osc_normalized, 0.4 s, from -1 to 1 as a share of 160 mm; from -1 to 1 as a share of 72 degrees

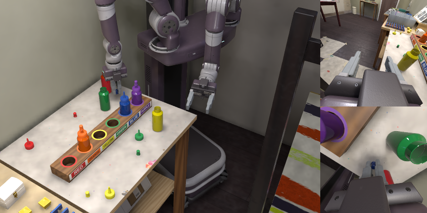R -10 -403 47, 0 0 -100, -30 -95 0, 12. L 346 -254 96, 52 -81 -26, -84 -54 0, 68. Base. Camera 1146 -1083 997, -61 49 -62, 63 78 0

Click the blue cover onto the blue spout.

[0.319, -0.119, 0.439, 0.003, 0.006, 0.178, 1.00, -0.001, -0.001, -0.016, 0.000, 0.000, 0.000, -0.44, 0.000, 0.000, 0.000]
